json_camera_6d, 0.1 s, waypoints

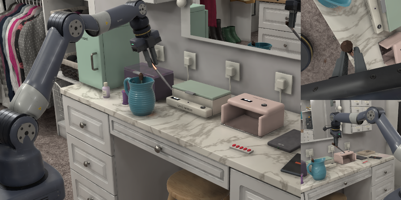R 10 -146 1880, 29 86 41, 80 -45 39, 15. Camera 771, -4 -94 -34
{"arm": {"position": [0.010, -0.146, 1.880], "rotation": [-0.519, -0.214, 0.828, 0.803, -0.455, 0.386], "gripper": 0.015}}

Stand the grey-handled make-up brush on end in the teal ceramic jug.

{"arm": {"position": [-0.006, -0.186, 1.908], "rotation": [-0.405, -0.407, 0.819, 0.888, -0.387, 0.247], "gripper": 0.000}}
